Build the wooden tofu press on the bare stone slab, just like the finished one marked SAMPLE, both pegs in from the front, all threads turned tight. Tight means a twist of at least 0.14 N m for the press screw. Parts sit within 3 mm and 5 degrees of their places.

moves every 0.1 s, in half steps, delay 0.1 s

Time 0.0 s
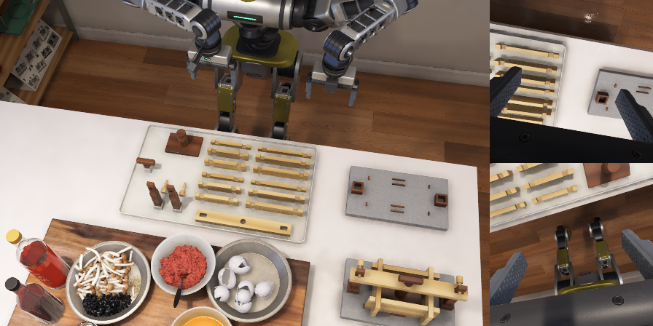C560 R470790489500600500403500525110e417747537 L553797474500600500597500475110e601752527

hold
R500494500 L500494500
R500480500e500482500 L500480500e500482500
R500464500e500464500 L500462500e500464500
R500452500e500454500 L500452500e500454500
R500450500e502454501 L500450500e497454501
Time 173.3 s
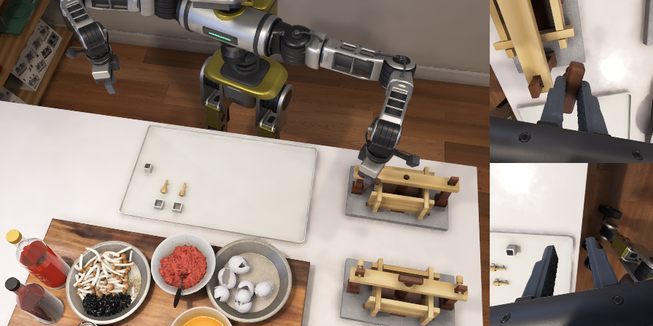C560 R389809501500600500490500600034e358771564 L579812418499600500447499415015e598779482

L583498519501460498500e511506529
L584502523500460500500
L580502526500464500500
L570502526500476500500
L555504524501488498500
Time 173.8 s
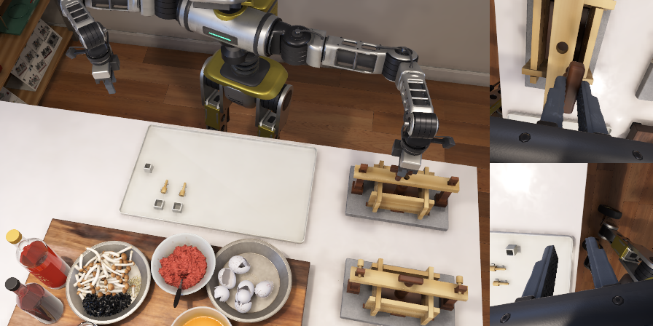C560 R389809501500600500490500600034e358771564 L601811423499600500478500402015e602780491

L530504515
hold
L500500500
hold
L500502500
L498510499
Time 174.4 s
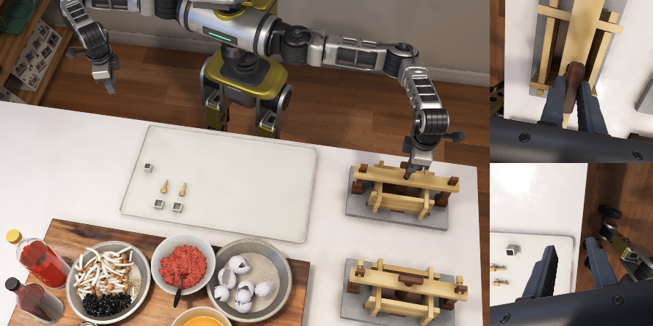C560 R389809501500600500490500600034e358771564 L606812426500600500481500402015e603780494

L499520497
L501524498
L500526500
L500524500
L500518500
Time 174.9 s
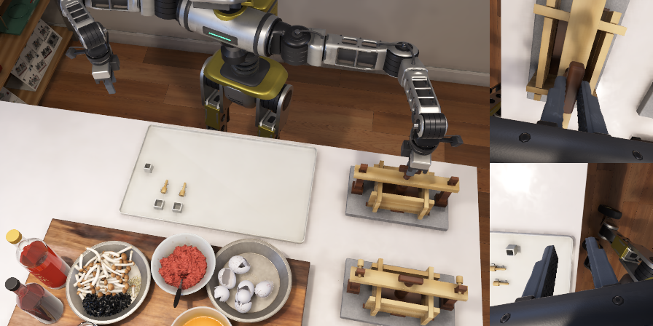C560 R389809501500600500490500600034e358771564 L606817426500600500481500402015e603780495

L500508500
L500506500
hold
hold
L500504500500544500500
L500504500500588500500
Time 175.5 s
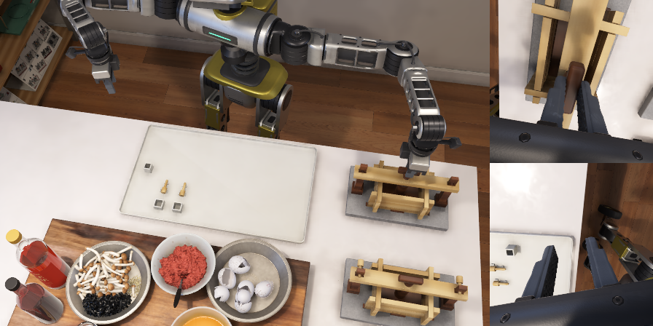C560 R389809502500600500490500600034e358771564 L606819426500600500478500402015e603780496

L500504500500606500500
L500504500500608500500e501502503
L500504500500608500500
L500504500500608500500
L500504500500610500500
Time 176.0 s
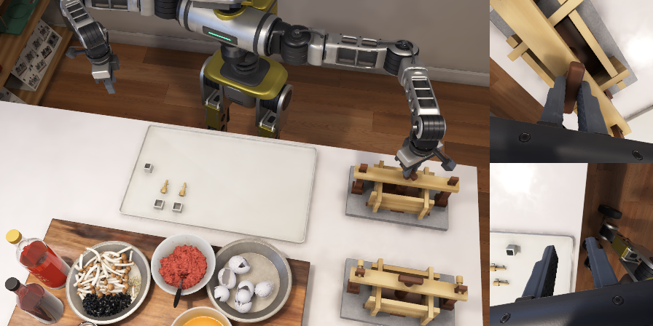C560 R389809502500600500490500600034e358771564 L606819426500600500408500461015e603779496

L500504500500610500500e501504498
L500504500500608500500
L501504498501608498500
L500504500501610498500
L502504501500610500500e502506496
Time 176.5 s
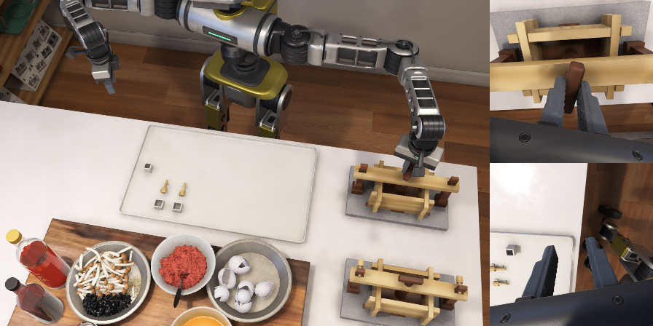C560 R389809502500600500490500600034e358771564 L606819426500600500417500555015e603779496

L503504499500608500500
L501504498500608500500
L500504500500608500500
L502504501500602500500
L503504499500566500500
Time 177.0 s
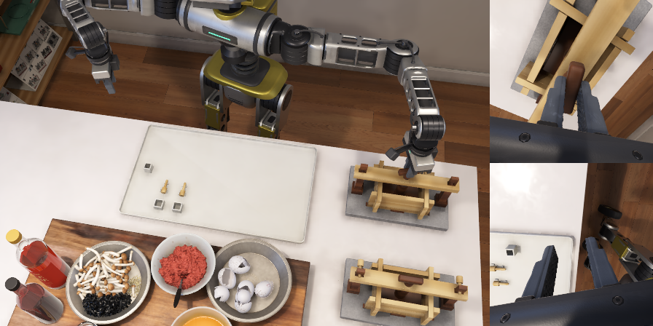C560 R389809502500600500490500600034e358771564 L606819426500600500499500600015e603779496

hold
hold
hold
L501502498500490500540
L501500498500474500540
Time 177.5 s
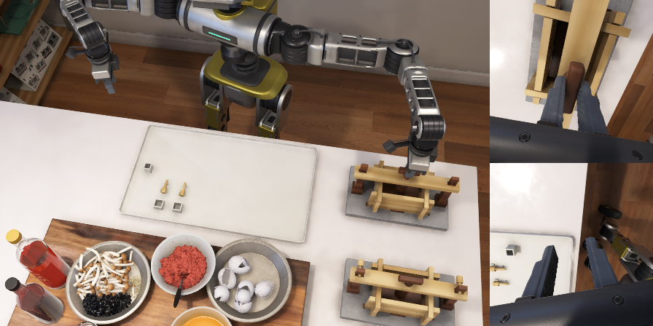C560 R389809502500600500490500600034e358771564 L606819426500600500518500598015e603779496

L501500498500442500540e500506500
L500498500500414500521
L500498500500400500500
L500498500500396500500
L500500500500396500500e501504498
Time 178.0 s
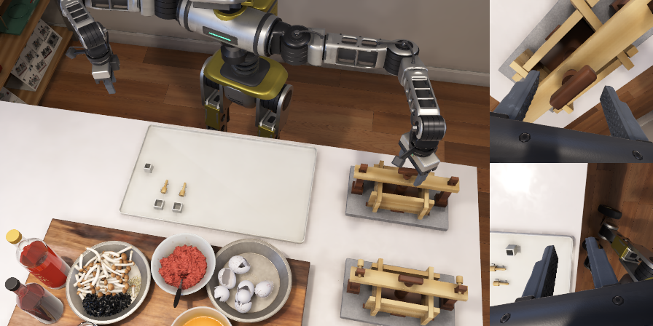C560 R389809501500600500490500600034e358771564 L606819425500600500453500588072e603779496

L500500500500396500500
L500500500500396500500
L499500502500396500500
L500500500500396500500e501506498
L500500500500398500500
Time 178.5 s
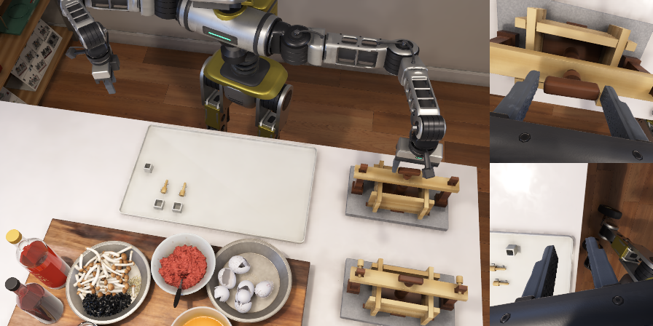C560 R389809501500600500490500600034e358771564 L606819426500600500401500513072e603779496

L500500500500398500500
L500500500500396500500
L500500500500396500500
L500500500500396500474e501504498
L500500500500396500500
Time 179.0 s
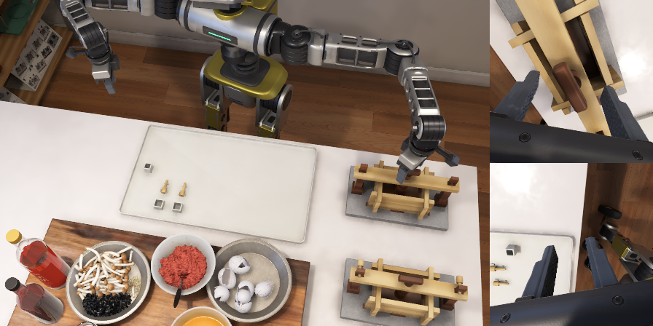C560 R389809501500600500490500600034e358771564 L606819426500600500432500427069e603779496

L500500500500404500460
L500500500500442500460
L500500500500486500482
L500500500500524500500
L500500500500550500500
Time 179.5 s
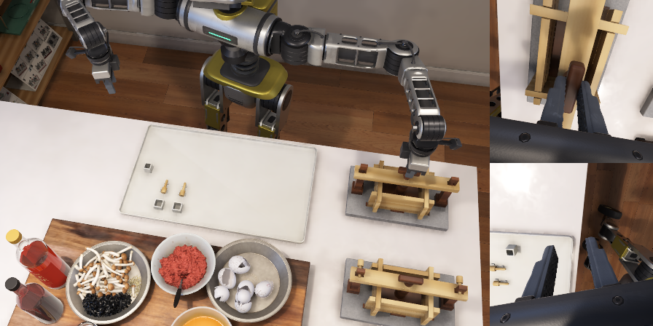C560 R389809501500600500490500600034e358771564 L606819426500600500476500403015e603779496

L500502500500580500500e501506498
L500502500500602500500
L500502500500610500500
L500502500500612500500
L500502500500614500500e501504498
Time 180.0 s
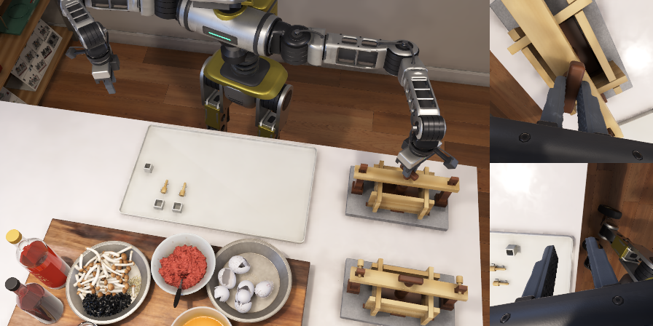C560 R389809501500600500490500600034e358771564 L606819426500600500413500451015e603779496

L500502500500614500500
L500502500500614500500
L500502500500614500500
L500502500500612500500e501502498
L500502500500612500500
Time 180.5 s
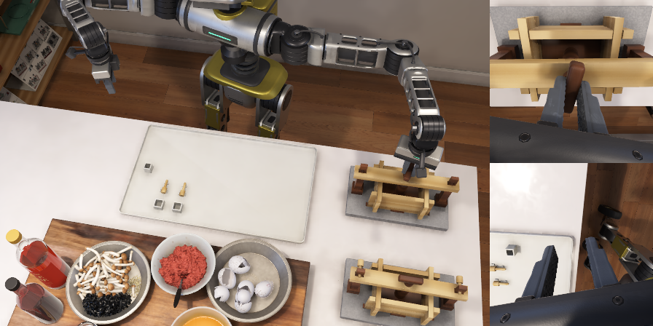C560 R389809501500600500490500600034e358771564 L606819426500600500414500550015e603779496

L501502498500614500500
L500502500500614500500
L500502500500614500500e501504498
L500502500500606500500
L501502498500568500500
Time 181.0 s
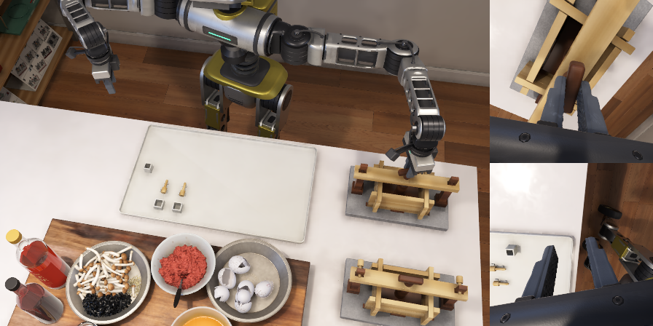C560 R389809501500600500490500600034e358771564 L606819426500600500499500600015e603779496

hold
hold
hold
L500502500500488500540
L500502500500472500540
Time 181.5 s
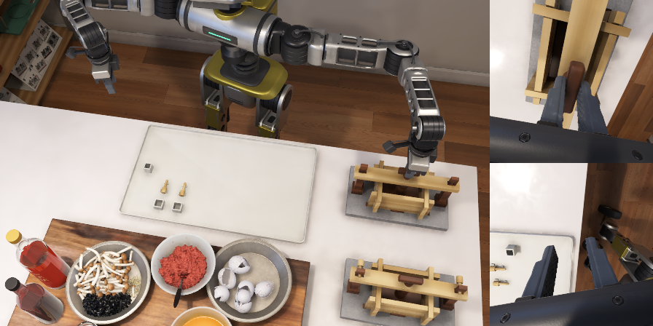C560 R389809502500600500490500600034e358771564 L606819426500600500518500598015e603779496

L500500500500442500540
L502498501500414500517
L500498500500400500500e501506498
L500498500498396499500
L501500498498396499500
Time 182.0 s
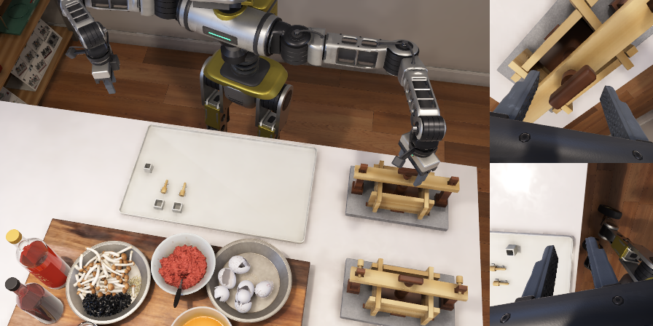C560 R389809501500600500490500600034e358771564 L606819426500600500453500588072e603779496

L500500500500396500500
L500500500500396500500
L500500500500396500500e501504498
L500500500500396500500
L500500500500398500500
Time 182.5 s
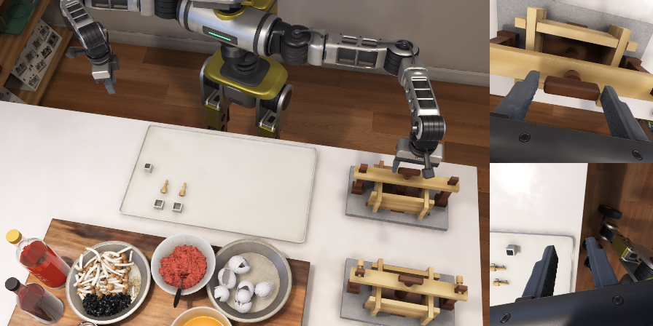C560 R389809501500600500490500600034e358771564 L606819425500600500401500512072e603779496

L500500500500398500500
L500500500500396500500e501506498
L500500500500396500500
L500500500500396500474
L500500500500396500500
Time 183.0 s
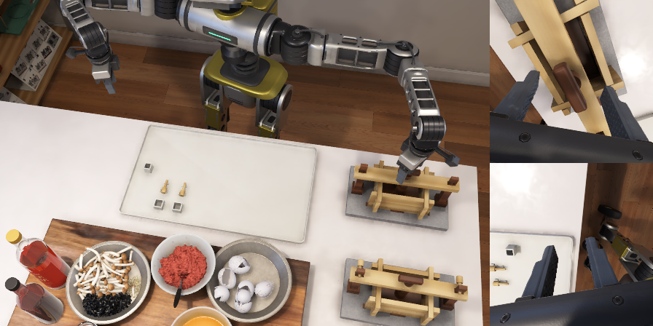C560 R389809501500600500490500600034e358771564 L606819425500600500432500427072e603780496

L500500500500404500460
L500500500500442500460
L500500500500486500480
L500500500500524500500e501506498
L500502500500550500500
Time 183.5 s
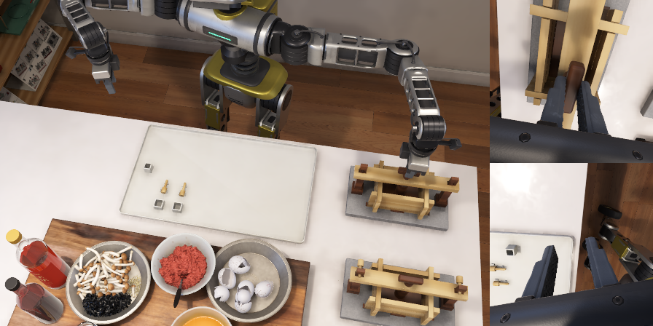C560 R389809501500600500490500600034e358771564 L606819426500600500476500403015e603779496

L500502500500580500500
L500504500500602500500
L500504500500610500500e501504498
L500504500500612500500
L500504500500614500500
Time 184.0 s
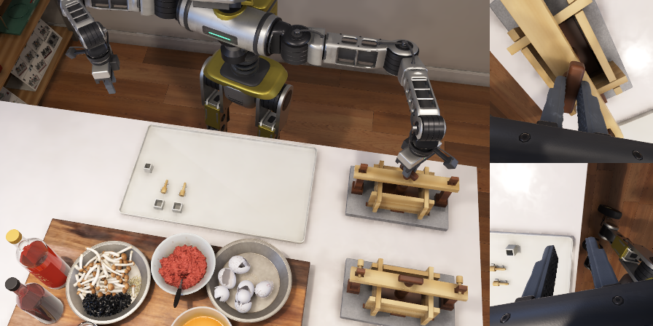C560 R389809502500600500490500600034e358771564 L606819426500600500413500451015e603779496

L500504500500614500500
L500504500500614500500e501502498
L500504500500614500500
L500504500500614500500
L500504500500612500500
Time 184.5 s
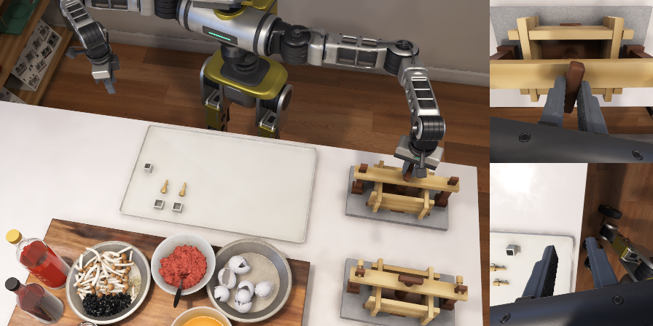C560 R389809501500600500490500600034e358771564 L606819426500600500414500550015e603779496

L501504498500612500500e500504500
L503504499500614500500
L501504498500614500500
L500504500500606500500
L500504500500568500500
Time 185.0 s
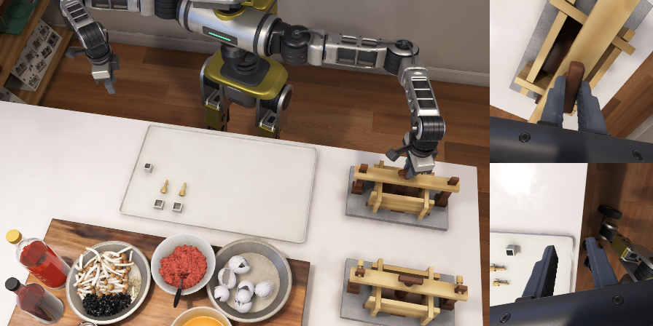C560 R389809502500600500490500600034e358771564 L606819426500600500499500600015e603779496

hold
L501502498500504500500
hold
hold
L500502500500488500540e501506498
L500502500500472500540
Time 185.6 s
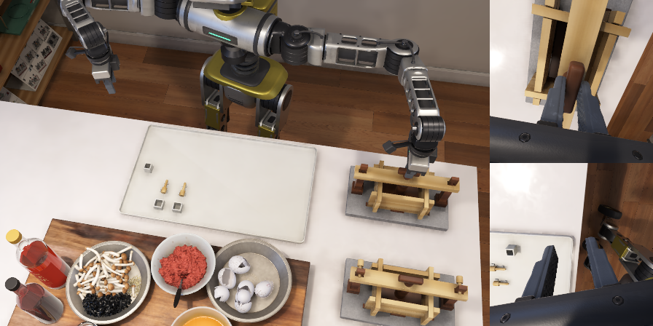C560 R389809501500600500490500600034e358771564 L606819426500600500519500598015e603778496

L501502498500442500540
L502500501500412500527
L500498500498398499500e502506501
L500498500498396499500
L500500500500398500500
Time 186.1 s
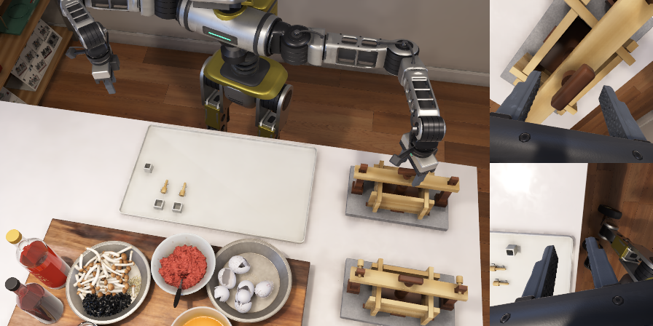C560 R389809501500600500490500600034e358771564 L606820426500600500461500592072e603779496

L500500500500396500500
L500500500500396500500
L500500500500396500500e500502500
L500500500500396500500
L500500500500396500500
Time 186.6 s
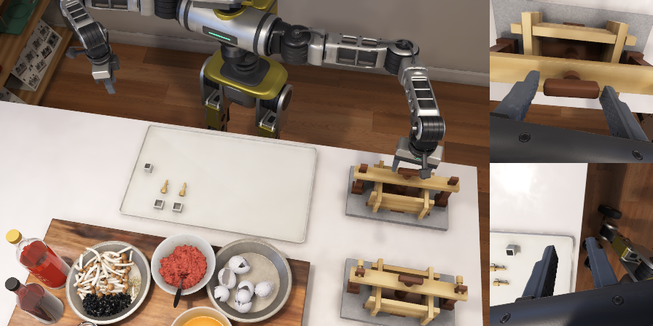C560 R389809502500600500490500600034e358771564 L606820426500600500402500522072e603779496

L500500500500398500500e501504498
L500500500500396500500
L500500500500396500500
L500500500500396500474
L500500500500396500500e501504498
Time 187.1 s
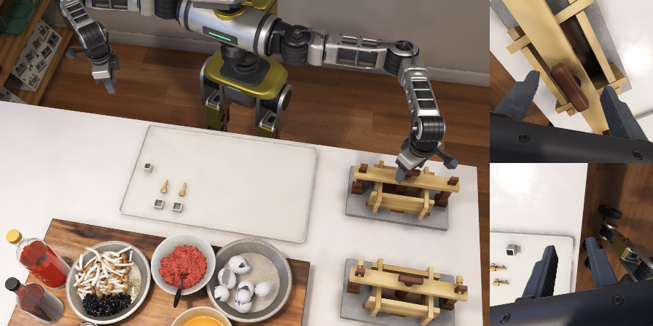C560 R389809501500600500490500600034e358771564 L606820426500600500425500433072e603779496

L500500500500404500460
L500500500500442500460
L500500500500486500477
L500500500500524500500
L500500500500552500500
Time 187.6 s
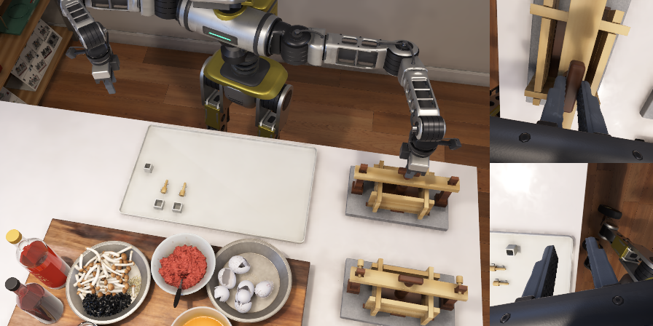C560 R389809501500600500490500600034e358771564 L606820426500600500479500402015e603780496

L500502500500580500500
L500502500500600500500e501504498
L500504500500610500500
L500504500500614500500
L500504500500614500500
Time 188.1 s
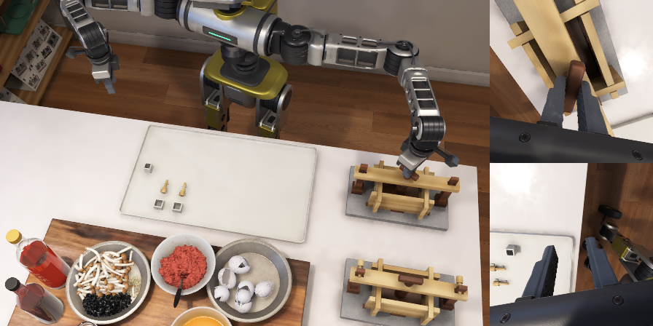C560 R389809501500600500490500600034e358771564 L606820426500600500418500442015e603780496

L500504500500614500500e501502498
L500504500500614500500
L501502498500614500500
L500502500500612500500
L498502499500612500500e501504498
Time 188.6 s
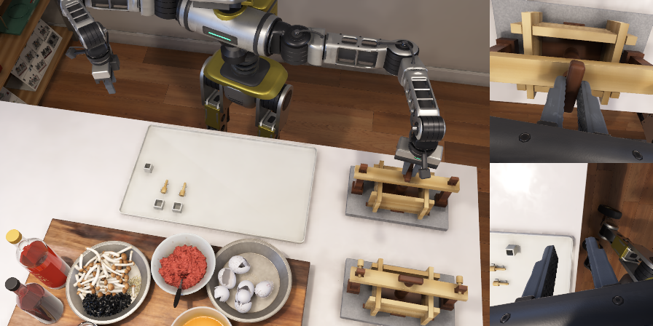C560 R389809502500600500490500600034e358771564 L606820426500600500409500541015e603779496

L498502499500614500500
L501504498500614500500
L500504500500614500500
L500504500500606500500e501502498
L500502500500568500500
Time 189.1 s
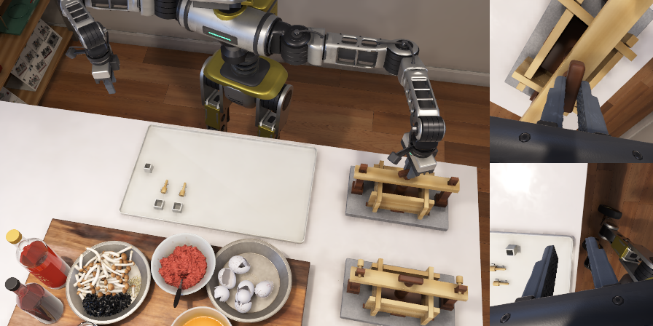C560 R389809502500600500490500600034e358771564 L606820426500600500489500599015e603779496

hold
L500502500500504500500
hold
hold
L500502500500488500540
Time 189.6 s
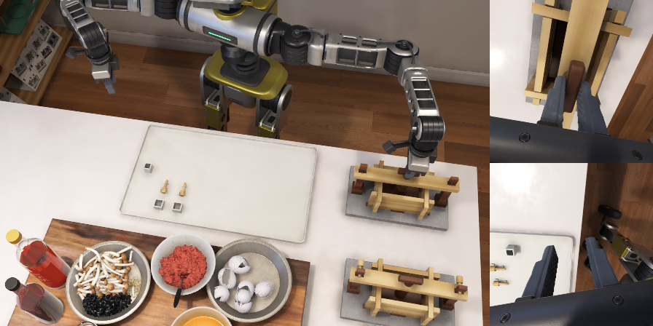C560 R389809502500600500490500600034e358771564 L606820426500600500519500598015e603779496

L500502500500472500540
L500500500500442500540
L500498500500414500519
L500498500500398500500e501506498
L500500500500396500500
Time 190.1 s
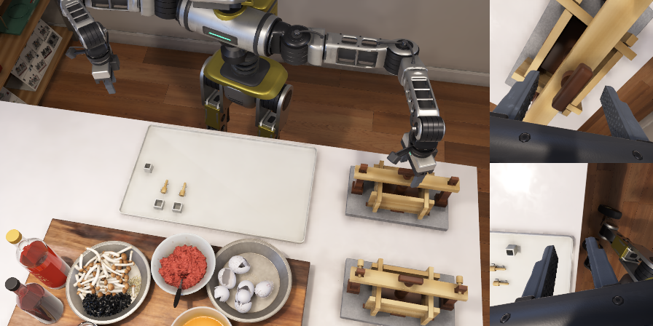C560 R389809501500600500490500600034e358771564 L606820426500600500471500596072e603779496

L500500500500396500500
L500500500500396500500
L500500500500396500500
L500500500500396500500e501506498
L500500500500396500500
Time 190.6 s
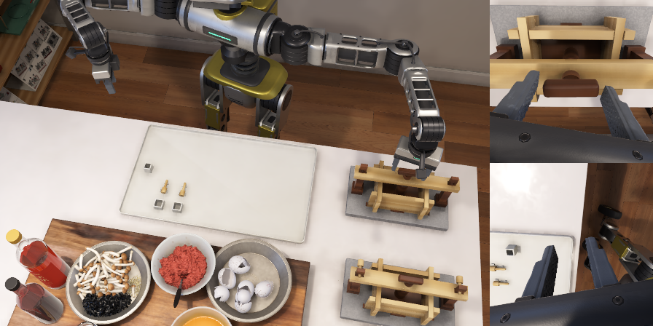C560 R389809501500600500490500600034e358771564 L606820426500600500405500531072e603779496

L501500498498396499500
L500500500500396500500
L500500500500398500500
L500500500500398500500e501504498
L500500500500396500474
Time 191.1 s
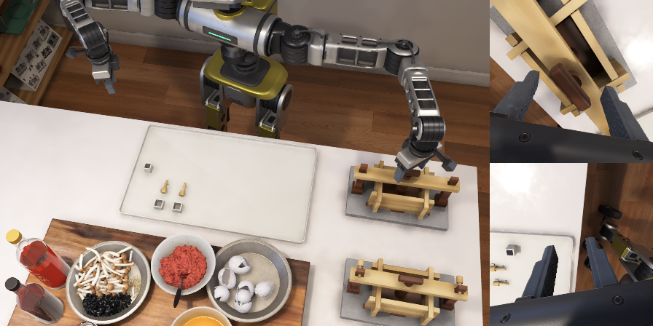C560 R389809501500600500490500600034e358771564 L606820426500600500419500441072e603779496

L500500500500396500500
L500500500500404500460
L500500500500442500460
L500500500500486500479
L500500500500524500500e501508498
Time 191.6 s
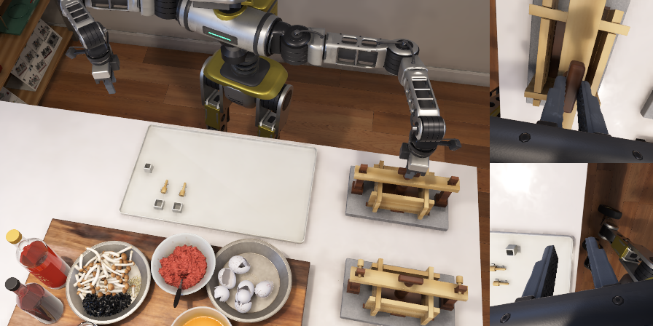C560 R389809501500600500490500600034e358771564 L606820426500600500479500402015e603779496

L500500500500550500500
L498502499500580500500
L500504500500602500500
L500504500500610500500
L500504500500612500500e501504503
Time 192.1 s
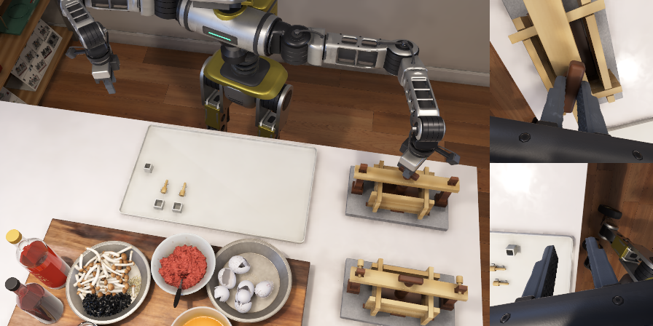C560 R389809502500600500490500600034e358771564 L606820426500600500424500435015e603779496

L500504500500614500500
L500504500500614500500
L500504500500614500500
L500504500500614500500e501504498
L500504500500612500500
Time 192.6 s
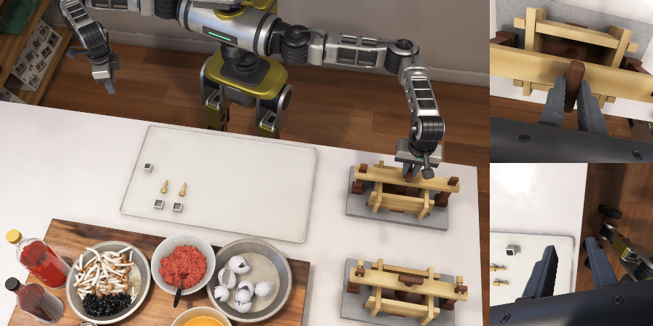C560 R389809502500600500490500600034e358771564 L606820426500600500405500532015e603779496

L500504500500612500500
L500504500502614501500
L500504500502614501500e500502500
L500504500500614500500
L500504500500606500500
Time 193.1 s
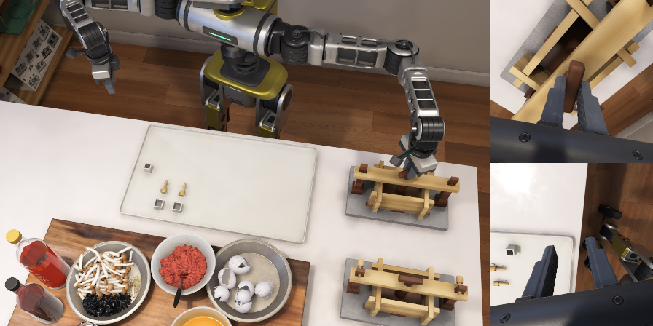C560 R389809501500600500490500600034e358771564 L606820426500600500479500598015e603779496

L500502500500566500500
L500502500500526500500
hold
hold
L500502500500488500540
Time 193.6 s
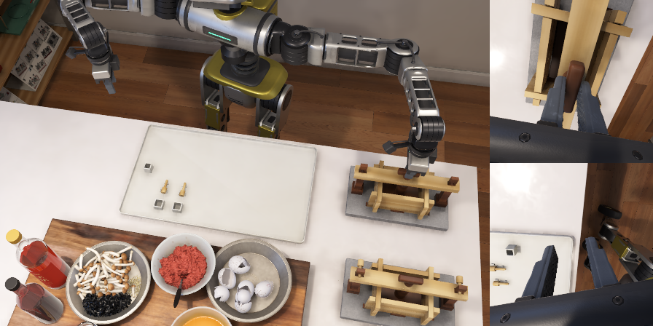C560 R389809501500600500490500600034e358771564 L606820426500600500519500598015e603779497

L500502500500472500540e501506498
L500502500500442500540
L500498500500412500521
L500498500500398500500
L500498500500396500500e501506498
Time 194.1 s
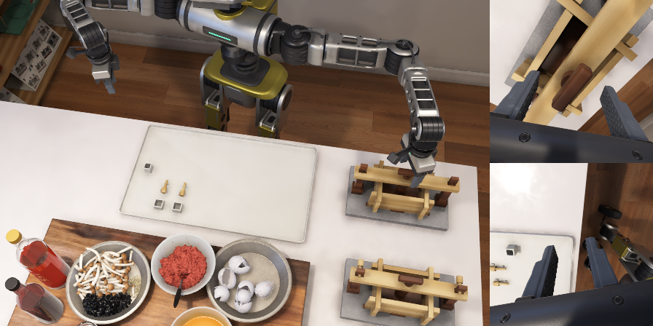C560 R389809501500600500490500600034e358771564 L606820426500600500470500595072e603779496

L500500500500396500500
L501500498500396500500
L500500500500396500500
L500500500500398500500
L500500500500398500500e501506498
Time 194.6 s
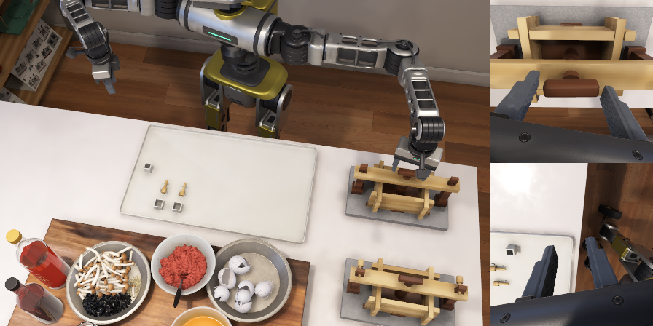C560 R389809501500600500490500600034e358771564 L606820426500600500405500531072e603779496

L500500500500396500500
L500500500500396500500
L500500500500396500500
L500500500500396500500
L500500500500396500474e501504498
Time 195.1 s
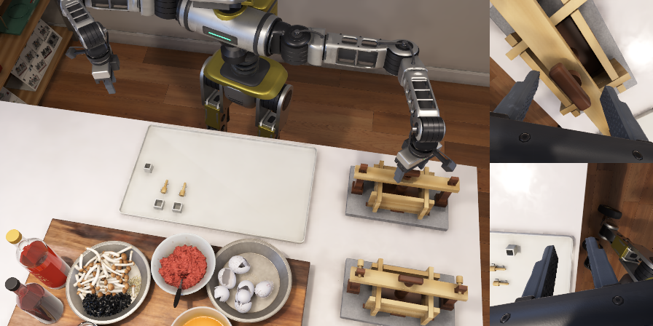C560 R389809501500600500490500600034e358771564 L606820425500600500419500441072e603779496

L500500500500396500500
L500500500500404500460
L500500500501442498460
L500500500500486500470
L500500500500524500500
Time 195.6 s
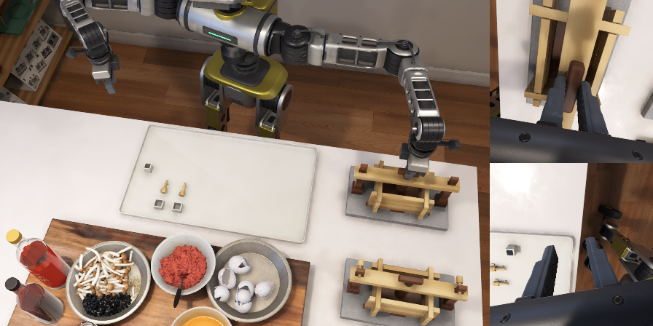C560 R389809501500600500490500600034e358771564 L606820426500600500479500402015e603779496

L500502500500550500500
L500502500500580500500e501506498
L500504500500602500500
L500504500500610500500
L500504500500612500500
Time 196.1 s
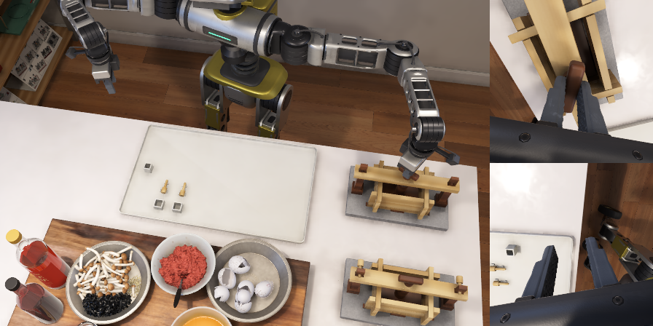C560 R389809501500600500490500600034e358771564 L606820426500600500425500434015e603780496

L500504500500614500500e501500498
L500504500500614500500
L500504500500614500500
L500504500500614500500e501504503
L500504500500614500500
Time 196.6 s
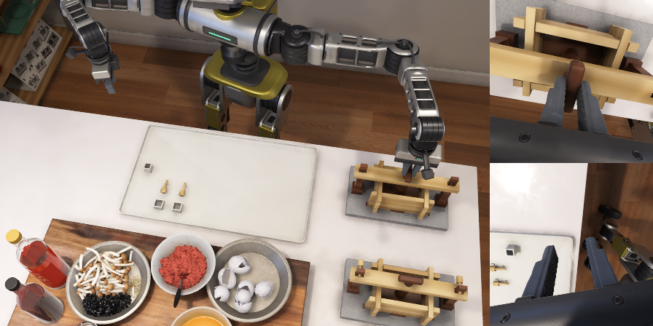C560 R389809502500600500490500600034e358771564 L606820426500600500405500531015e603779496

L501504498502614501500
L501504498502612501500
L500504500500612500500e501504503
L500504500500614500500
L500504500500606500500
